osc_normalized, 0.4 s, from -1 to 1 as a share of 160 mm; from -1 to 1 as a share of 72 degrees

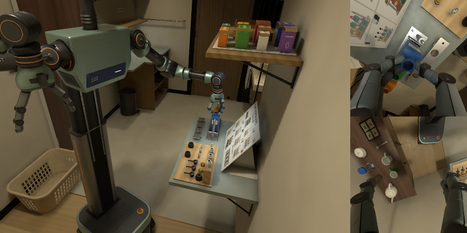R 331 -394 551, 0 0 -100, 0 100 0, 126, tips 0 -75 146, 12 74 147, -12 74 147. L 454 556 174, 4 5 -100, -65 -76 -7, 16, tips 0 18 144, 12 -15 146, -12 -15 146. Base. Camera 940 -649 882, -48 72 -51, 82 57 3

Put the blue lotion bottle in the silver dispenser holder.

[0.000, 0.000, 0.000, 0.000, 0.000, 0.000, -1.00, 0.000, 0.000, 0.000, 0.000, 0.000, 0.000, 0.000, 0.000, 0.000, -0.004, 0.000, -0.153, 0.000, 0.000, 0.000, 0.98, 0.000, 0.000, 0.000, 0.000, 0.000, 0.000, 0.000, 0.000, 0.000, 0.000, 0.000, 0.000]
